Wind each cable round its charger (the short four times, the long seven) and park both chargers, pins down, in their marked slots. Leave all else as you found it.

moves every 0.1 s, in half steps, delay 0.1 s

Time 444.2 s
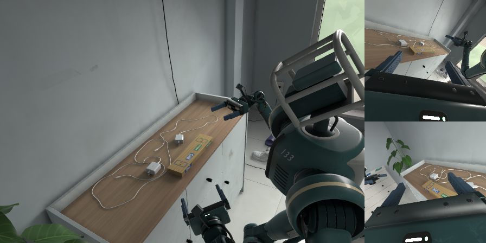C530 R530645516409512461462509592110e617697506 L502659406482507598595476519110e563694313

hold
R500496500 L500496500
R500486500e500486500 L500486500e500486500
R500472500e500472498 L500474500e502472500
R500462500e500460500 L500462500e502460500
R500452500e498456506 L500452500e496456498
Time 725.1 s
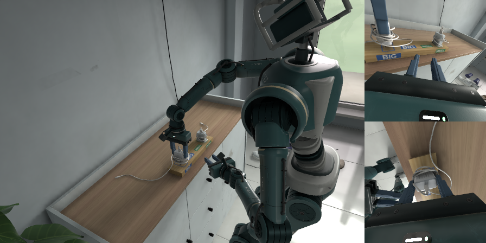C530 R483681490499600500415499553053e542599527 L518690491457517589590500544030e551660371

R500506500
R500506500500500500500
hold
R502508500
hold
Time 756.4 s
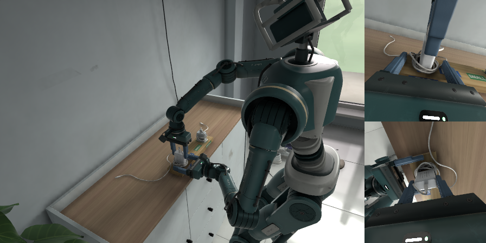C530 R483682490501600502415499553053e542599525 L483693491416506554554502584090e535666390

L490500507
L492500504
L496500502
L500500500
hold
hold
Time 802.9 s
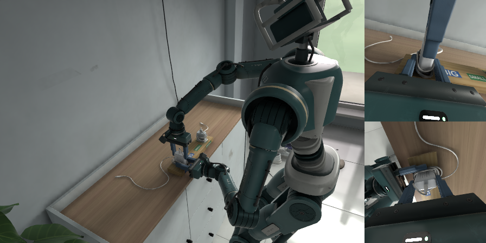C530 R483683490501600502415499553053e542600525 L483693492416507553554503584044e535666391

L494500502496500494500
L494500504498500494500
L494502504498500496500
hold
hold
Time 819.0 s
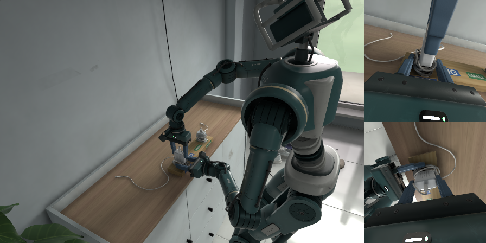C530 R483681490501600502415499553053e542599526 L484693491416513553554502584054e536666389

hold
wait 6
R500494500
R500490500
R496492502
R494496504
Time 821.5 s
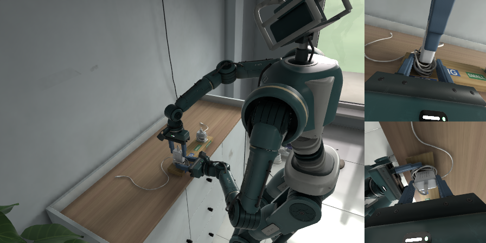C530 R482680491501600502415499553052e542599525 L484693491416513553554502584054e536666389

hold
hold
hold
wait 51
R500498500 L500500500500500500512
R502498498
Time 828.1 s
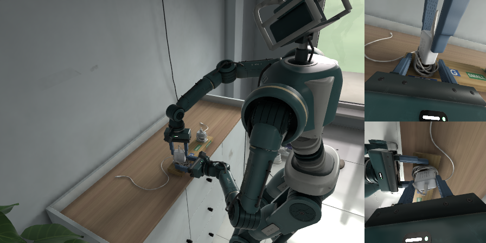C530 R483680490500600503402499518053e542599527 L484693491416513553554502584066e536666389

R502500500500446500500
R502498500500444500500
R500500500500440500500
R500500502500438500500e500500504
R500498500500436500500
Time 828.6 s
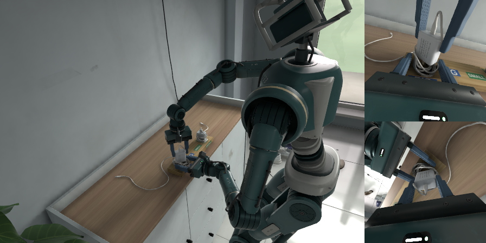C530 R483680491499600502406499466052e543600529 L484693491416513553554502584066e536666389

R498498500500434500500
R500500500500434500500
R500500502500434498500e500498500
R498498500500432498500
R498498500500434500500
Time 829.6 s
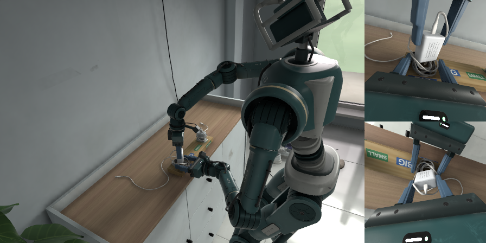C530 R483680491498600499501499400053e544602531 L484693491416513553554502584066e536666390

R498498500500440500500
R500500500500444500500
R500500500500448500500
R498498500500452500500e498498496
R498500500500454500500
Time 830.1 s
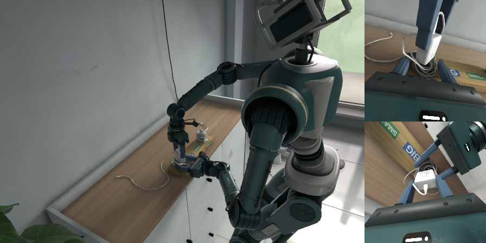C530 R483680491498600498553499415053e544603531 L484693491416513553554502584066e536666389

R500500498500458500500
R500500498500462500500
R500498500500468500500
R500498500500474500500
R500500500500484500500
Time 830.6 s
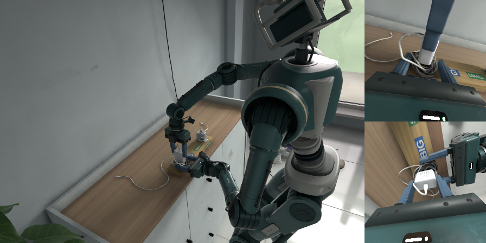C530 R482680491499600498581500441053e544603530 L484693491416513553554503584066e536666389

R500500500
hold
hold
hold
hold
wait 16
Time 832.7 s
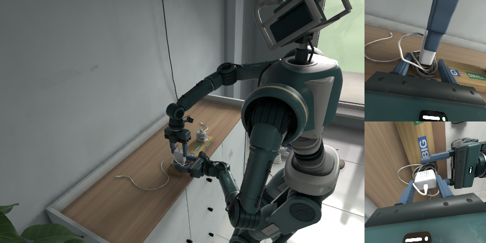C530 R482680491499600498585500447053e544604530 L484693491416513553554502584066e536666389

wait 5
R500488500
R500476500
R500468500
R500468500
R500478500e498480500
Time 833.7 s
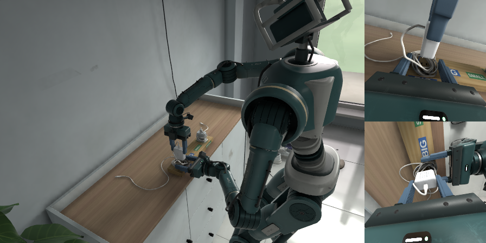C530 R482675490499600498585500447053e544601531 L484693491416513553554502584066e536666389

hold
hold
hold
hold
hold
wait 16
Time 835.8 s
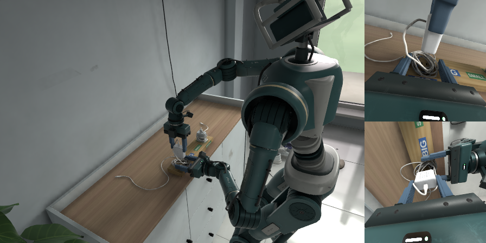C530 R482673490499600498585500447053e544599532 L484693491416513553554502584066e536665390

hold
hold
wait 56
R500488500
R500476500
R500470502
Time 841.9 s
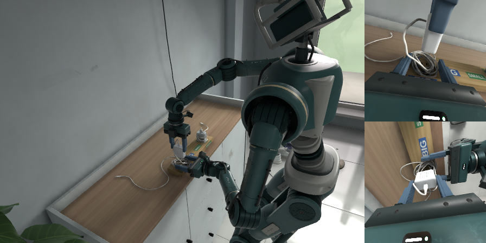C530 R482672490499600498585500447053e544598532 L484693491416513553554502584066e536665390

R500470500
R500470500
R500470500
R500470500
R500472500
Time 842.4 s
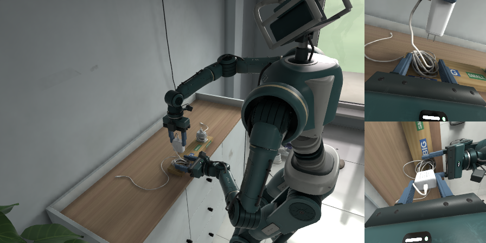C530 R482663491499600498585500447053e544593533 L484693491416513553554502584066e536665390

R500472500
R500474500
R500482500
R500494500
hold
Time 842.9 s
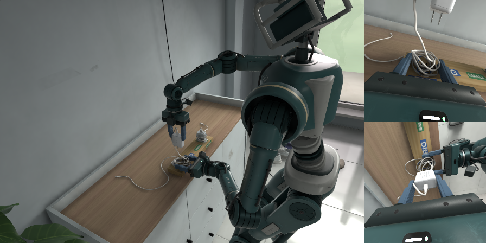C530 R483658491499600497585500447053e544591534 L484693491416513553554502584066e536665390

hold
hold
hold
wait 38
R498516500
R498532500
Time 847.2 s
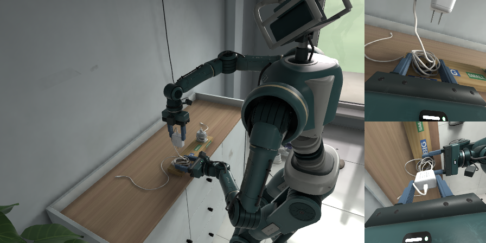C530 R482658491499600497585500447053e544591534 L484693491416513553554502584066e536665390

R498540500e498516492
R500540500
R500540500
R500540500
R500538500
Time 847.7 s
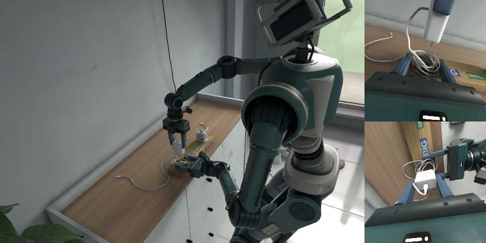C530 R482669491499600497585499447053e544596532 L484693491416513553554503584066e536665390

R500534500
R498530500
R496526500
R496520500
R498514500 L500500500500500500490
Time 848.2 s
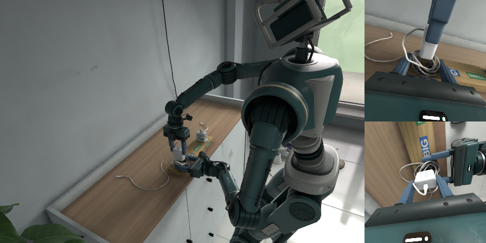C530 R481678491499600498585500447053e544602530 L484693491416513553554502584066e536665390

R500510500
R500508500
hold
hold
hold
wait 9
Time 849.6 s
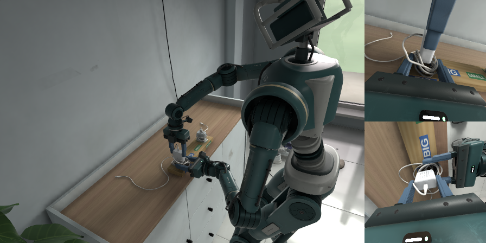C530 R481680491499600498585500447053e544604529 L484693491416513553554502584057e536665390

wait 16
R498500504
R496500508
R497500512
R497500512
R497500512
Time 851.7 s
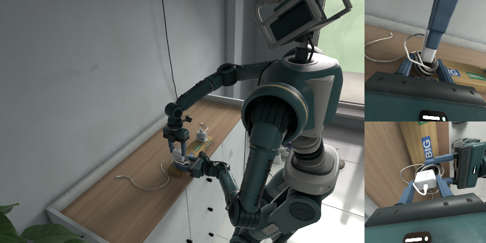C530 R481680493499600497585500447053e544604530 L484693491416513553554503584057e536665390

R498500508
R502498504
R508498498
R510500495
R512500493
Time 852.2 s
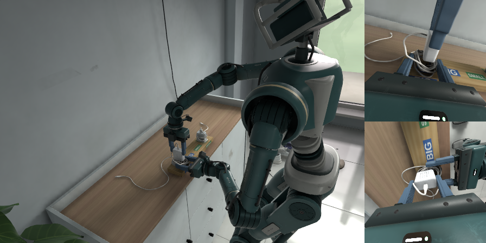C530 R481680494499600498585500447053e544604531 L484693491416513553554502584056e536665390

R510498495e496488502
R510498495e498490504
R510498493
R510500493
R510500493
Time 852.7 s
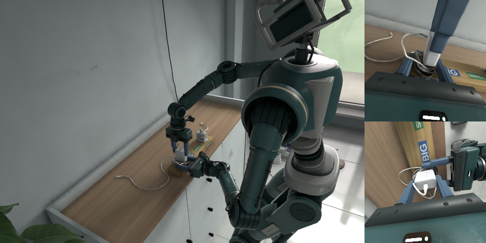C530 R484680492499600498585500447053e544602533 L484693491416513553554502584056e536666389

R510500493
R510500493
R510500493
R510498493
R510498493
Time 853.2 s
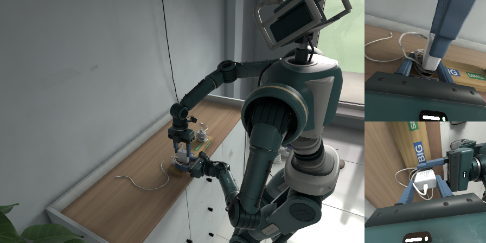C530 R487680490499600498585500447053e545602534 L484693491416513553554502584056e536666390

R508500492
R503500490
R501500488
R497500488
R493500490
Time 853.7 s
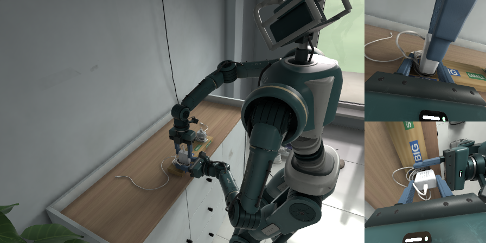C530 R488680488499600498585500447053e544602533 L484693491416513553554502584056e536666390

R491498490
R490500495
R488500499
R488500501
R488500505
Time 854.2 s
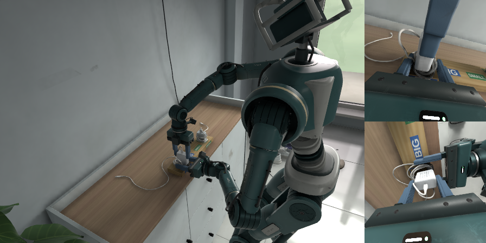C530 R485680487499600498585499447053e544603531 L484693491416513553554502584057e536666389

R490500507
R490500507
R490500505
R490500507
R488500507
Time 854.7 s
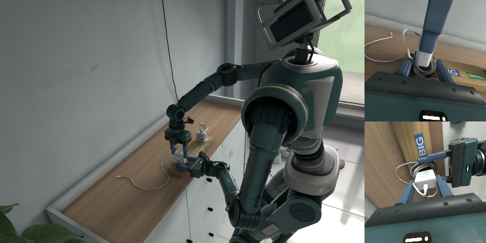C530 R483680488499600498585499447053e543604529 L484693491416513553554502584056e536666390

R488500507
R490500505
R490498507
R488498507
R488500507
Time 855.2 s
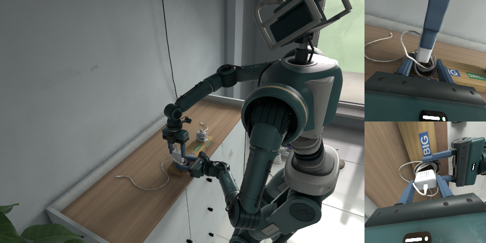C530 R480680490499600497585499447053e543605527 L484693491416513553554502584056e536666390

R490500507
R492500508
R495500510
R497500510
R499498512
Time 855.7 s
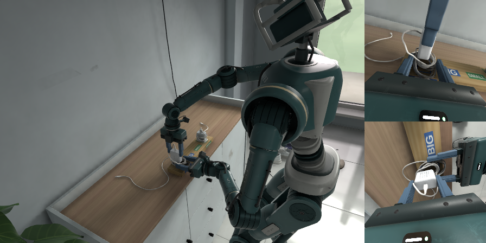C530 R478680492499600497585500447053e543605526 L484693491416513553554502584056e536666390

R505498510
R508500508e499488510
R510500505e499490510
R510498503
R512498501
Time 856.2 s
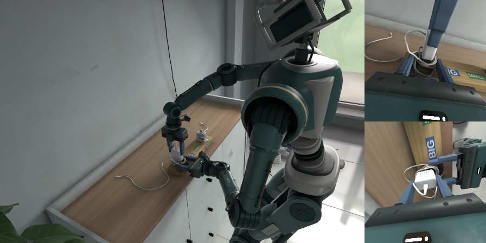C530 R479680494499600498585500447053e543604529 L484693491416513553554502584056e536666390

R510500497
R510500493
R512500493
R510500495
R510500493
